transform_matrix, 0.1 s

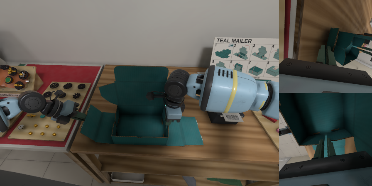R 484 -60 877, -2 -1 -100, 99 15 -2, 11. L 447 295 863, 26 -57 -78, 10 -78 61, 7. Base. Head 9 46. Camera 170 13 1357, 69 11 -72, 16 -99 0
right matrix: -0.146 0.989 -0.022 0.484 0.989 0.145 -0.006 -0.060 -0.003 -0.023 -1.000 0.877; gripper: 0.011
left matrix: 0.959 0.098 0.265 0.447 0.238 -0.784 -0.573 0.295 0.152 0.612 -0.776 0.863; gripper: 0.007
base: 0.000 0.000 0.000
head: 0.157 0.805

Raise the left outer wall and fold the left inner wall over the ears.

right matrix: -0.145 0.989 -0.029 0.484 0.989 0.145 -0.004 -0.060 0.000 -0.030 -1.000 0.865; gripper: 0.013
left matrix: 0.962 0.094 0.256 0.448 0.233 -0.768 -0.596 0.289 0.141 0.633 -0.761 0.855; gripper: 0.031
